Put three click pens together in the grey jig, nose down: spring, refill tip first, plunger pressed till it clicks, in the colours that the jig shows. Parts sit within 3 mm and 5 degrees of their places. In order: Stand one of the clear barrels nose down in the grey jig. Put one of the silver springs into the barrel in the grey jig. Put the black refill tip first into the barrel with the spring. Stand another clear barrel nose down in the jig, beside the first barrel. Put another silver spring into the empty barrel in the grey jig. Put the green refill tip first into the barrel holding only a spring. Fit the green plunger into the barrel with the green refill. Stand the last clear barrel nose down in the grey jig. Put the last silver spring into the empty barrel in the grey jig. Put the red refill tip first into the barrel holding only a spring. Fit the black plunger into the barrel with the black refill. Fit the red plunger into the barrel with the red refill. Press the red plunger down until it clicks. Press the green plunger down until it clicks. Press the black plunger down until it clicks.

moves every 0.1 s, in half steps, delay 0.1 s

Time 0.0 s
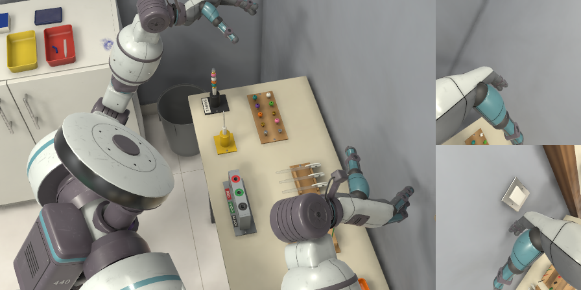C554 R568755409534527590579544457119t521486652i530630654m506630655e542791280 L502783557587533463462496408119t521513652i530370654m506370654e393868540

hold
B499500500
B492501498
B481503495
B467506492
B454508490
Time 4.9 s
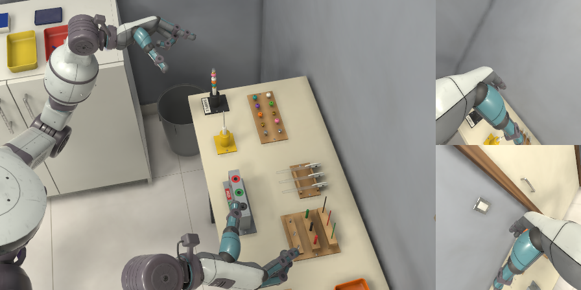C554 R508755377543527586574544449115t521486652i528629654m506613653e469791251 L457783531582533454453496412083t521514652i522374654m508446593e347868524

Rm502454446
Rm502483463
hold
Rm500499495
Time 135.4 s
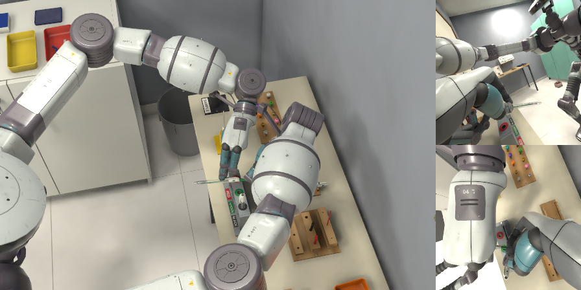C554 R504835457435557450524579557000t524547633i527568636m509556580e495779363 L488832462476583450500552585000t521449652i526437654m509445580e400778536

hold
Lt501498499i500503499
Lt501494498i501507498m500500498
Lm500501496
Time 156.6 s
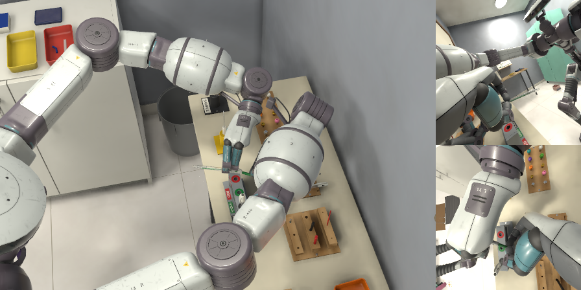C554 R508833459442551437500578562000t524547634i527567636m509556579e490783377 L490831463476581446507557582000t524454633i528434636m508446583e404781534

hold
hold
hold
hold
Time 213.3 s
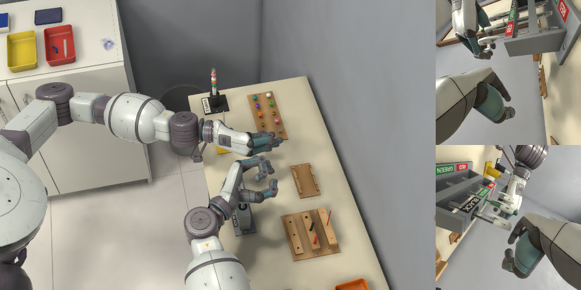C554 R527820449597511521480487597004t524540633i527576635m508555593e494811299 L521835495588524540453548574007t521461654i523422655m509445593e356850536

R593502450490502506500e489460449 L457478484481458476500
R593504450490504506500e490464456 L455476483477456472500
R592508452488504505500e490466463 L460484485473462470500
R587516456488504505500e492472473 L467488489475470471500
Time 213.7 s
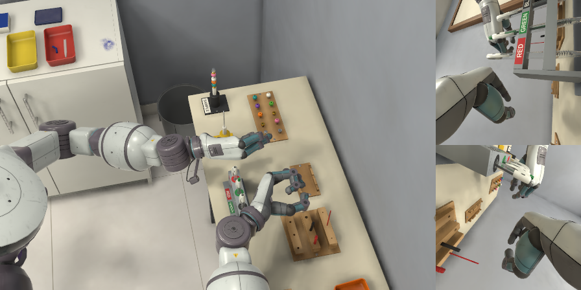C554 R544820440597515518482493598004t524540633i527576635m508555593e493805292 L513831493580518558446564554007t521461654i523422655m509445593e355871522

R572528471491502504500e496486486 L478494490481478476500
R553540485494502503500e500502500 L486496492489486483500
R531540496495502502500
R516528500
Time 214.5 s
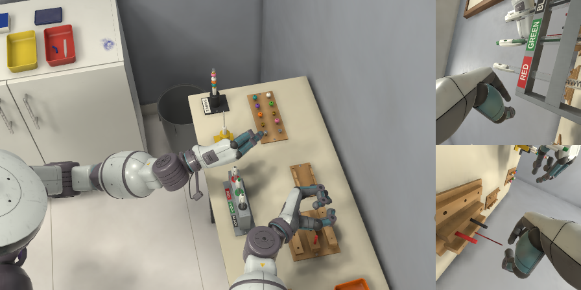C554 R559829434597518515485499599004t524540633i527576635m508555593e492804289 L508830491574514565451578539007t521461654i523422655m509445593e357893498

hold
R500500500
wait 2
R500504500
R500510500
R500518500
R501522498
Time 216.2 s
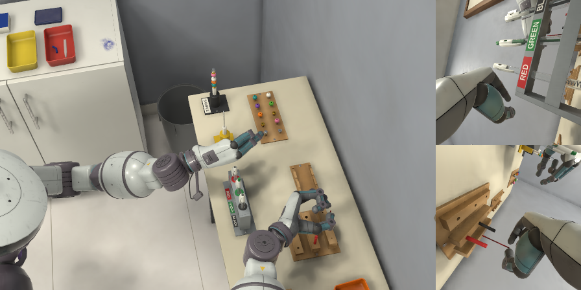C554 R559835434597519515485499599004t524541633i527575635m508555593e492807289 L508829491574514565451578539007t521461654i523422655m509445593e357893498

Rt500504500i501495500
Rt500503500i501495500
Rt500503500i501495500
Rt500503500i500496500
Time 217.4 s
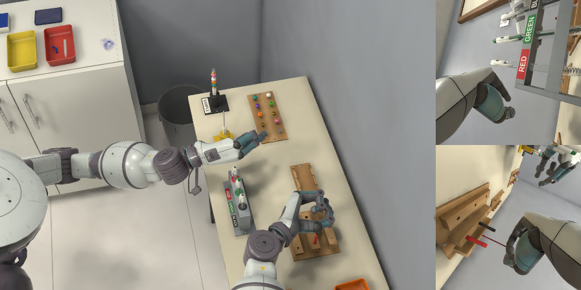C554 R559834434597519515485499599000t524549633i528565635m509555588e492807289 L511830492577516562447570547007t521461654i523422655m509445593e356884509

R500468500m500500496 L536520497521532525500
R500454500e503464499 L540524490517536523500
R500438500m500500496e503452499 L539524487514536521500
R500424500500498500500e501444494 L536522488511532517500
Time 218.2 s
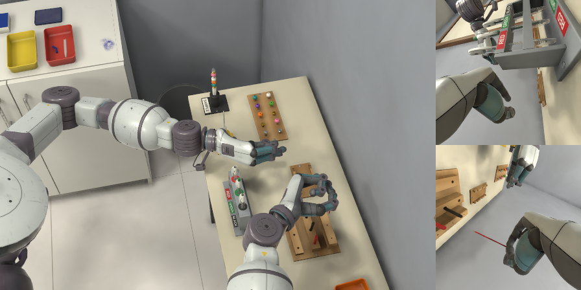C554 R558811435597519516483499599000t524549633i528565635m509555580e492791288 L525838488590525536456545578007t521461654i523422655m509445593e361848537

R426440537500498500500e506458523
R412462546500496500500e509472534
R403482550e512482541 L502502501500502500500
R401490549502498501500e514490546 L500502500
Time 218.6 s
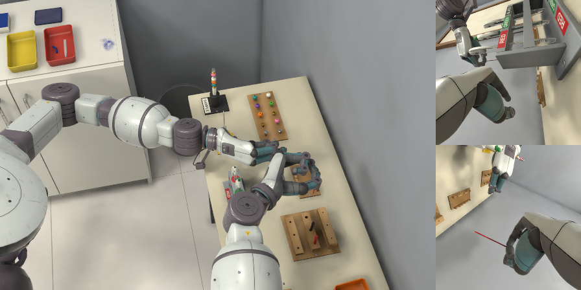C554 R544797441596519519481499598000t524549633i528565635m509556579e493781293 L525838488590526535457544579007t521461654i523422655m509445593e362847538

R401492549500498500500e515490553
R401492549500496500500e514490559
R401492549e514492567
R403492550e514488571
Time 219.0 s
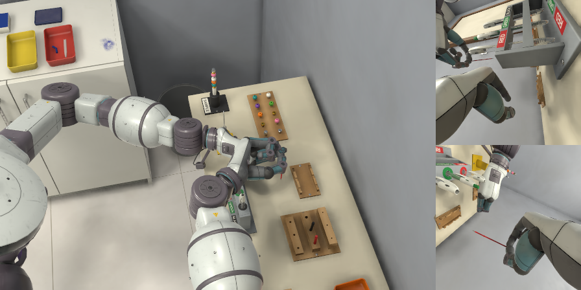C554 R524795452596519521479499598000t524549633i528565635m509556579e496779303 L525838488590526534457544579007t521461654i523422655m509445593e361846537

R406492549500498500500e511486576
R410494545501496498500e508486570
R426508537
R445518527
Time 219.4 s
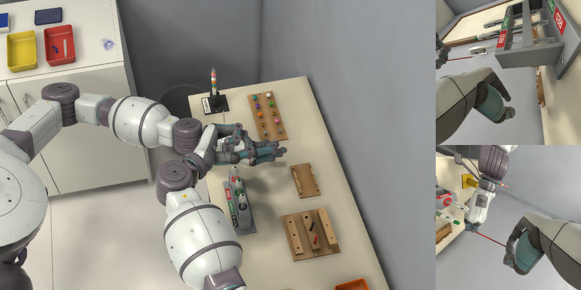C554 R505794462596519522477499597000t524549633i528565635m509556579e498777318 L525838488590526534457544579007t521461654i523422655m509445593e361846538

R472528514500498500500
R491526504
R501516498
hold
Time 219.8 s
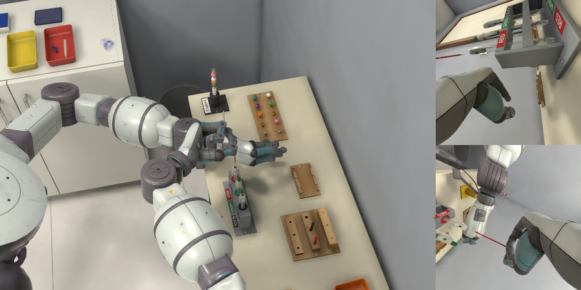C554 R497799465595518524476498597000t524549633i528565635m509556579e499780324 L525838488590526534457544579007t521461654i523422655m509445593e361846537

hold
hold
hold
hold
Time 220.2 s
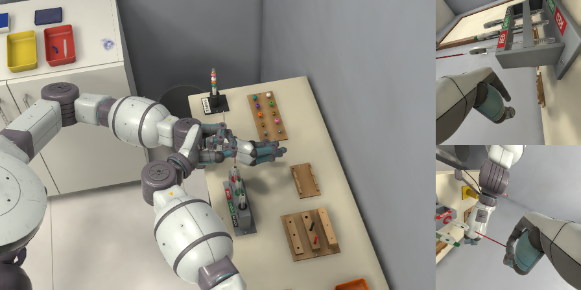C554 R497799465595518524476498597000t524549633i528565635m509556579e499780324 L525838488590526534457544579007t521461654i523422655m509445593e361846537

hold
R498504499498500499500 L504500497496500500500
R497510496497500496500 L505498496491502500500
R497514496 L506498494489502499500
R498518499e502508501 L506498492488502498500
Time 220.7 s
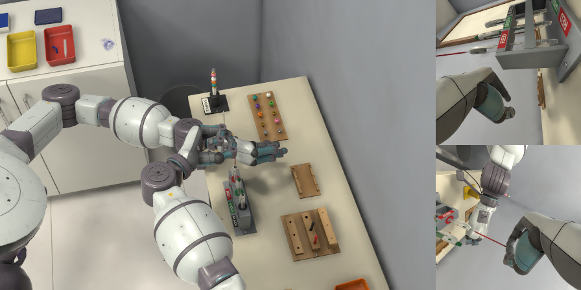C554 R497801465596517524476500597000t524549633i528565635m509556579e499781324 L525838487591527532458548577007t521461654i523422655m509445593e362848537

R500524500e502510501 L507500490488502498500
R500532500e502518501 L508500493488502498500
R500540500e502528505 L508496493488502498500
R499550502e504534502 L507498490487504500500
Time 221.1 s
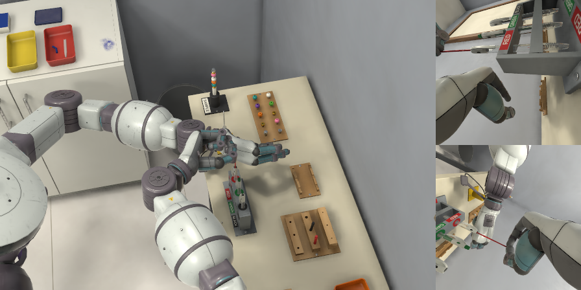C554 R497806465596517524476500597000t524549633i528565635m509556579e499783325 L527838486591528529460554574007t521461654i523422655m509445593e363851535

R501556503e504538502 L507500490487504500500
R502550501e502536501 L508496493486502497500
R500554500e502538501 L507504490486502497500
R500548500e501534503 L507498490488502498500
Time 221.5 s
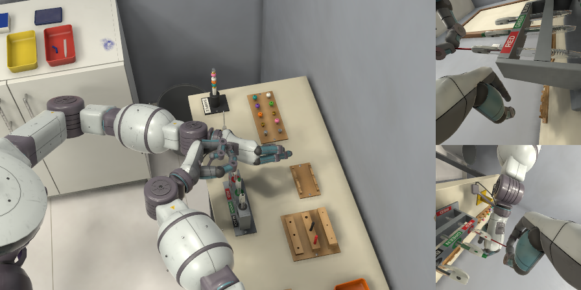C554 R497818465596517524476500597000t524549633i528565635m509556579e500792325 L529838483592530523462563568007t521461654i523422655m509445593e365857531

R500538500e500524504 L506498492489502499500
R500524500 L506500494491502500500
R499510502 L504500497494502499500
L500498500
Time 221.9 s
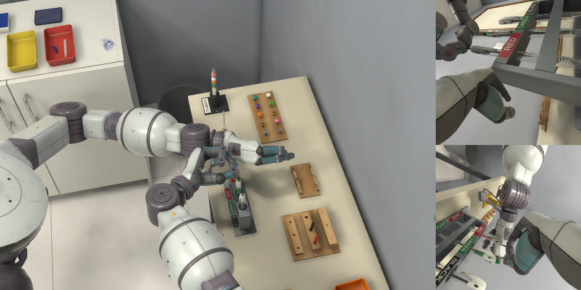C554 R497823465596517524476500597000t524549633i528565635m509556579e500796326 L530837482593531520464567565007t521461654i523422655m509445593e366859530

hold
hold
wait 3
R500502500
hold
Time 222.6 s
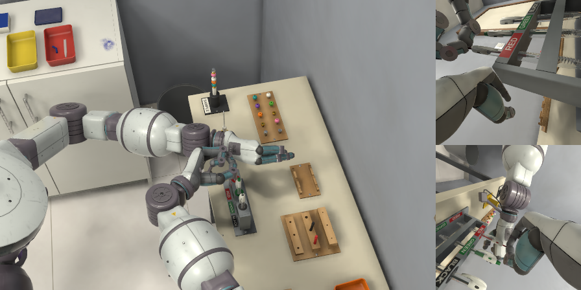C554 R497823465596517524476500597000t524549633i528565635m509556579e500796326 L530837482593531520464568564007t521461654i523422655m509445593e366860529

R500504500
R500504500
R498504499
hold
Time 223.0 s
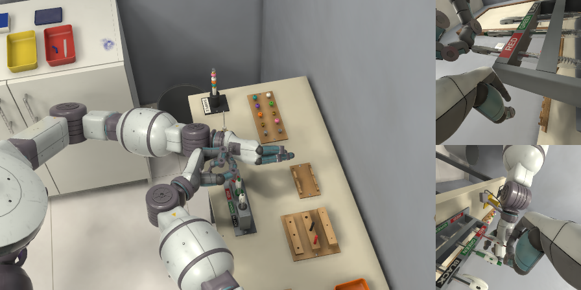C554 R497824465596517524476500597000t524549633i528565635m509556579e500797326 L530837482593531520464568564007t521461654i523422655m509445593e366860529

R500502500
hold
hold
hold
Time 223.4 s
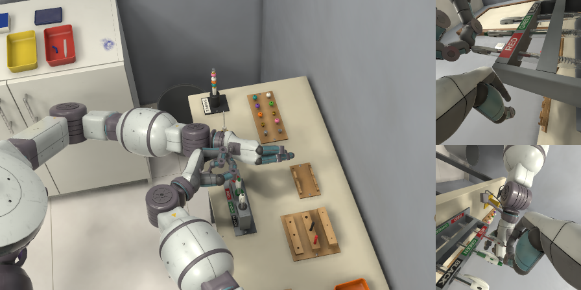C554 R497825465596517524476500597000t524549633i528565635m509556579e500797326 L530837482593531520464568564007t521461654i523422655m509445593e366860529

R500502500
hold
R500504500
R500506500
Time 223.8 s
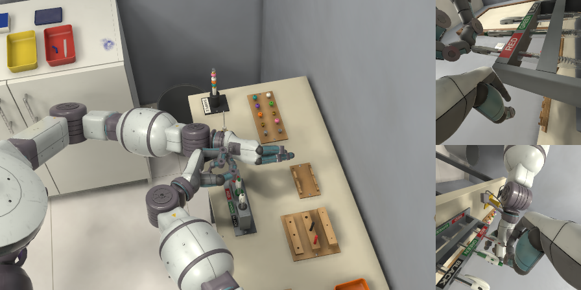C554 R497825465596517524476500597000t524549633i528565635m509556579e500797326 L530837482593531520464568564007t521461654i523422655m509445593e366860529

R500506500
R500506500
R500504500
R500504500
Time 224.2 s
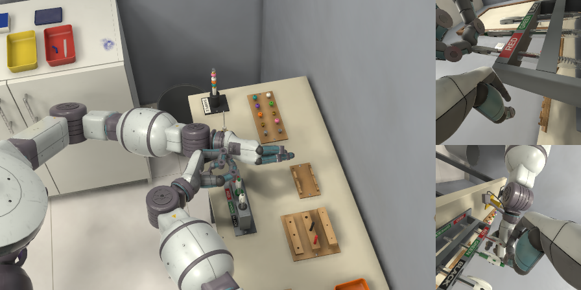C554 R497826465596517524476500597000t524549633i528565635m509556579e500798326 L530837482593531520464568564007t521461654i523422655m509445593e366860529

R500502500
hold
hold
R500502500503500499500
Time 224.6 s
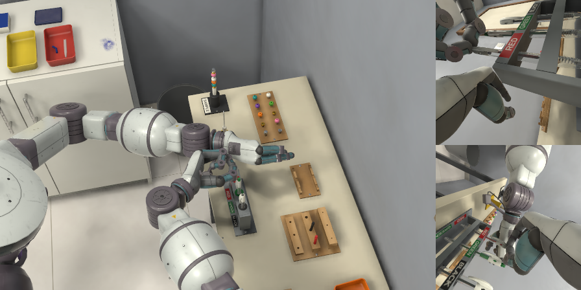C554 R497826465596517524476500597000t524549633i528565635m509556579e500799326 L530837482593531520464568564007t521461654i523422655m509445593e366860529

R500502500504500497500
R501502498505500496500
R501502498503500495500
R500502500502500496500
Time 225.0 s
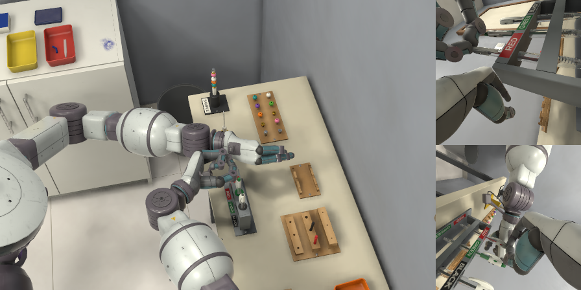C554 R497827465596514524476498597000t524549633i528565635m509556579e500801326 L530837482593531520464568564007t521461654i523422655m509445593e366860529

R500500500
hold
Ri501496499m500500499
Rt501504497i501497499
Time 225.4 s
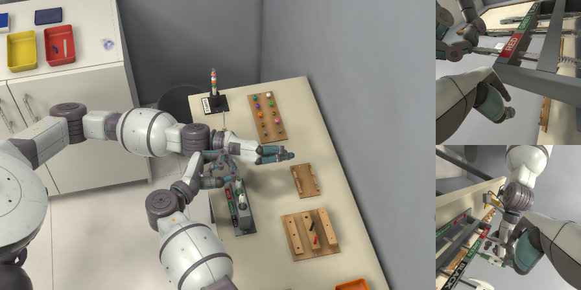C554 R497826465596513524476498597000t524549633i528565635m509556579e500801326 L530837482593531520464568564007t521461654i523422655m509445593e366860529

Ri500497499
Rm500500501
Rt500503498i500498500
R500500500498500504500i500499500m500500503
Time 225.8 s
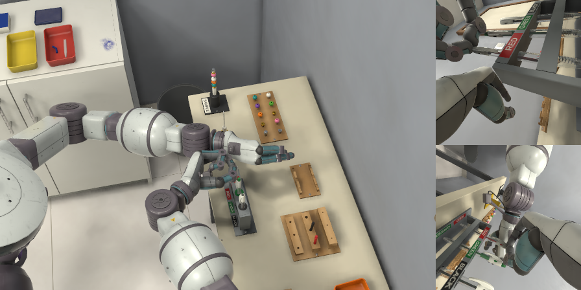C554 R497826465596513524476498597000t524549633i528565635m509556579e500801326 L530837482593531520464568564007t521461654i523422655m509445593e366860529

R500498500495500504500t500502499m500499504
R502496501494500506500m500499504
R502498501494500506500m500499503
Rm500500503
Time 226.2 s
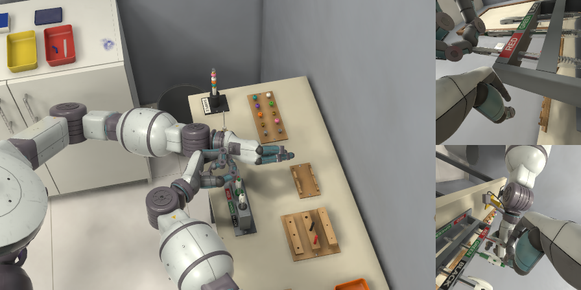C554 R497826465596517524476500597000t524548633i528565636m509555583e500799326 L530837482593531520464568564007t521461654i523422655m509445593e366860529

Rt500501499m500500503
Rm500500503
Rm500500503
hold
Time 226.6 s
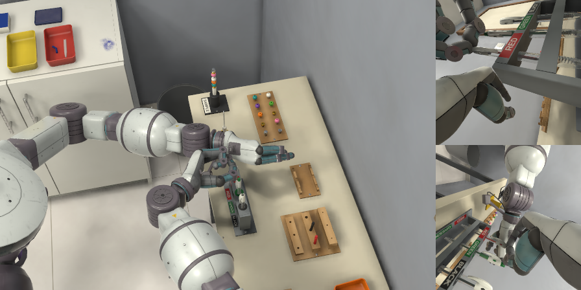C554 R497826465595518523476501597000t524548633i528565636m509554587e500798326 L530837482593531520464568564007t521461654i523422655m509445593e366860529

Rm500500502
Rt500501500
R500498500501500503500i500499499
Rm500500501e500492500
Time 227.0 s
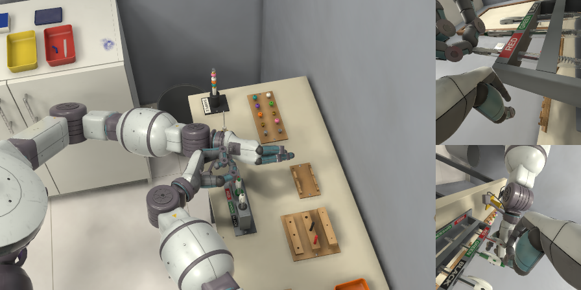C554 R497826465595519524476500597000t524548633i528565636m509554589e500798326 L530837482593531520464568564007t521461654i523422655m509445593e366860529

R500498500500500504500
R500500500500500504500
hold
hold
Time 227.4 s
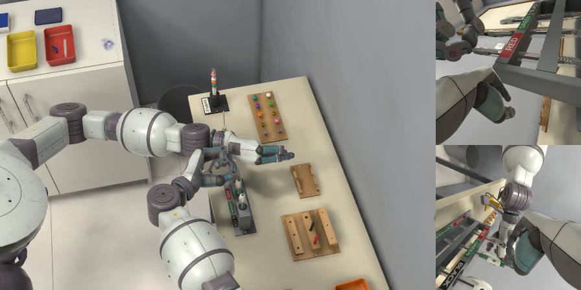C554 R497826465595521524476500597000t524548633i528565636m509554590e500797326 L530837482593531520464568564007t521461654i523422655m509445593e366860529

hold
Ri500500499
Rt501498500i500503500m500500501
Rt500495500i499508500m500500503
Rt500493501i499509500
Rt500495500i499507500
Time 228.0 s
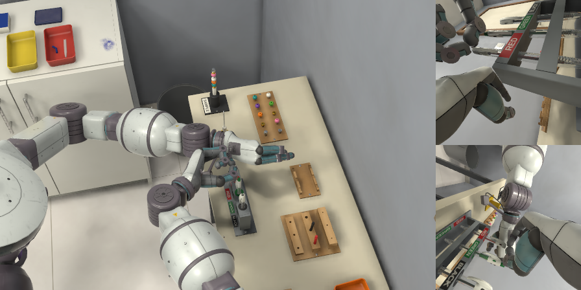C554 R497826465595521524476499597000t524544634i527572635m509554592e500797326 L530837482593531520464568564007t521461654i523422655m509445593e366860529

hold
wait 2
R500496500
R500486500
R502476496
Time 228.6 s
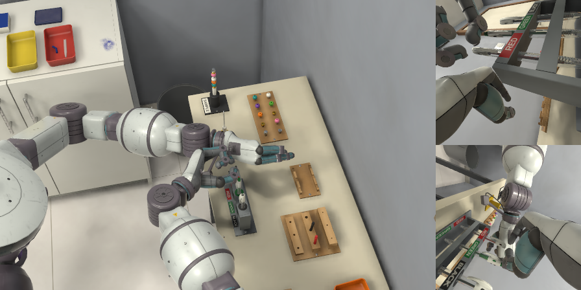C554 R497826465595521524476499597003t524541633i527575636m509554593e500797325 L530837482593531520464568564007t521461654i523422655m509445593e366860529

R505476487
R507482474
R511492458501500498500e495492454
R514500453502500496500e494500443
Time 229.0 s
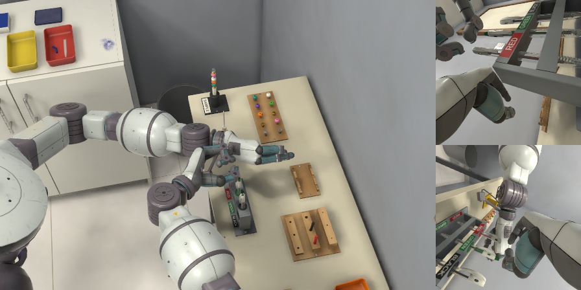C554 R498822463595521523476499597003t524541633i527575636m509554593e500795322 L530837482593531519464568564007t521461654i523422655m509445593e366860529

R512508461502500496500e494508452
R507512479e497510471
R502508492e499506488
R501504498e500500500
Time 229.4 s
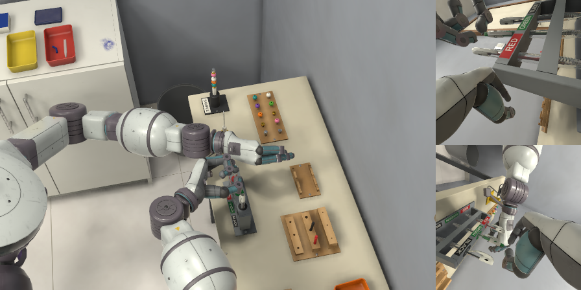C554 R500822455595519524476499597003t524541633i527575636m509554593e499795313 L530837481593531520464567564007t521461654i523422655m509445593e366859529

R500500500
hold
hold
hold
R500506500
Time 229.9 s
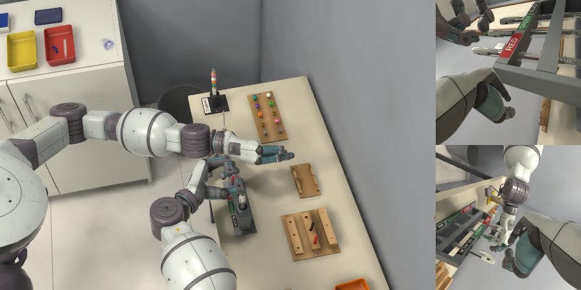C554 R500823455595519524476499597003t524541633i527575636m509554593e499795313 L530837482593531520464568564007t521461654i523422655m509445593e366860529

R500514500
R500518500
R500516500
R500510500
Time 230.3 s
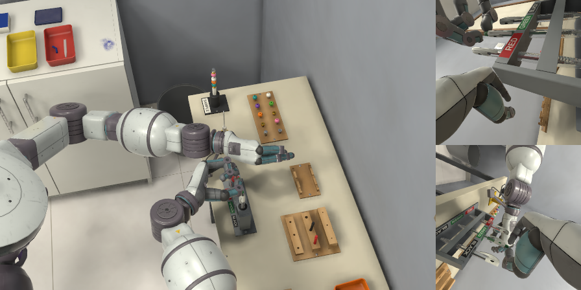C554 R500826455595519524476499597003t524541633i527575636m509554593e499797313 L530837482593531520464568564007t521461654i523422655m509445593e366860529

hold
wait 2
Rt500505500i500496500
Rt500506500i501495500
Ri501495500
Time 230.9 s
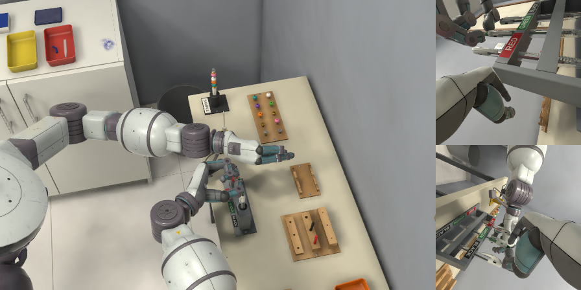C554 R500826455595519524476499597000t524544633i527573636m509554593e499798313 L530837482593531520464568564007t521461654i523422655m509445593e366860529

Rt500504500i501495500
Rt500503500i500495500
Rt500503500i500495500
Rt500500499i500499499
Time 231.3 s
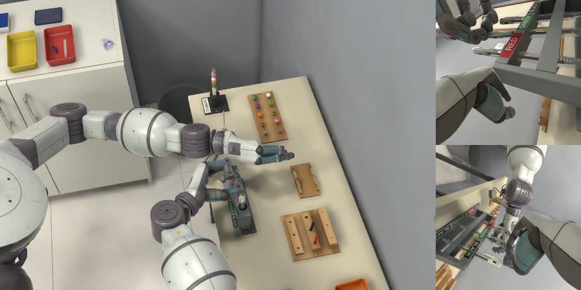C554 R500826455595519524476499597000t524547634i527568636m509554593e499798313 L530837482593531520464568564007t521461654i523422655m509445593e366860529

Rt501502498i501498498m500500497
Rm500499496
Rt501504498i501496498
Rm500500496
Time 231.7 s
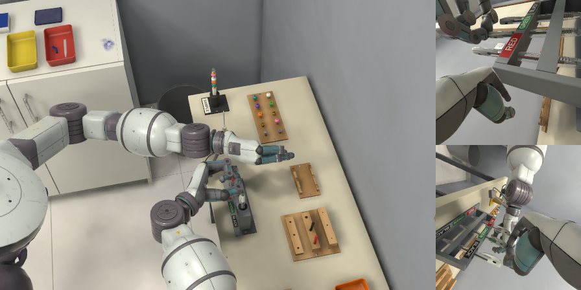C554 R500826455595519524476499597000t524547634i528568636m509554589e499798313 L530837482593531520464568564007t521461654i523422655m509445593e366860529

Rm500500496
hold
R500498500m500501497
hold
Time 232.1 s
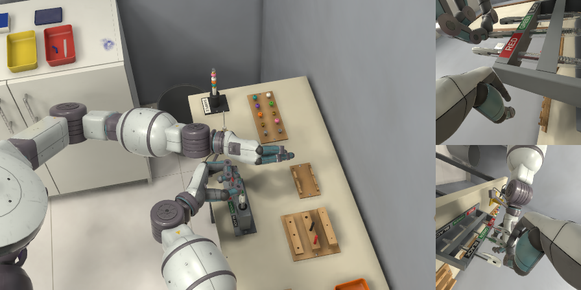C554 R500826455595519524476499597000t524547634i528568636m509554585e499798313 L530837482593531520464568564007t521461654i523422655m509445593e366860529

R497496501
R496496500
R494498499
hold
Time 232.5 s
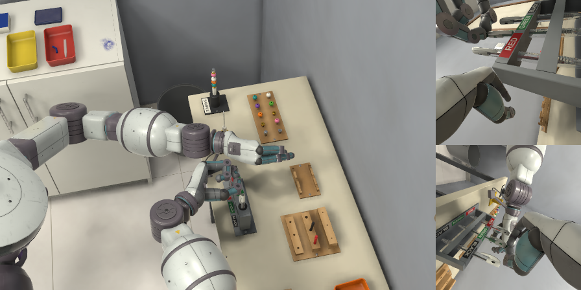C554 R499826455595519524476499597000t524547634i528568636m509555584e499798313 L530837482593531520464568564007t521461654i523422655m509445593e366860529

hold
hold
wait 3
R499500497
R503500495
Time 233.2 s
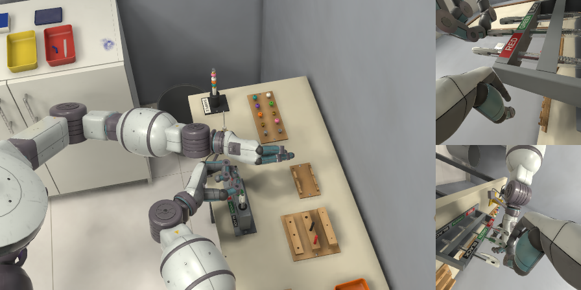C554 R499826454595519524476499597000t524547634i528568636m509555584e499798313 L530837482593531520464568564007t521461654i523422655m509445593e366860529

R506500494
R509500496
R509500500
R509500505
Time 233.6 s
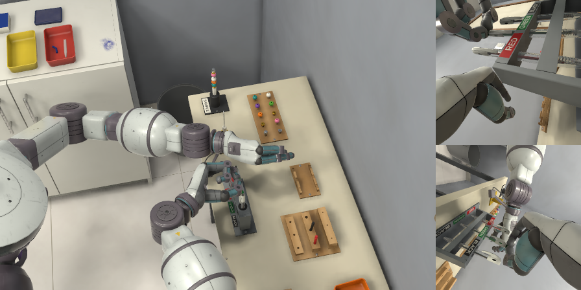C554 R500826454595519524476499597000t524548633i528568636m509555584e499798312 L530837482593531520464568564007t521461654i523422655m509445593e366860529

R506500506
R505500507
hold
R503502504
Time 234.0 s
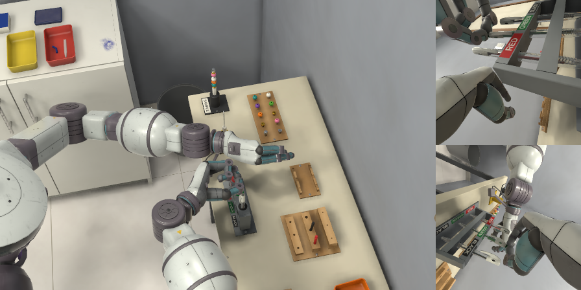C554 R501825455595519524476499597000t524548633i528567635m509555584e499798313 L530837482593531520464568564007t521461654i523422655m509445593e366860529

Re500494500
hold
hold
hold
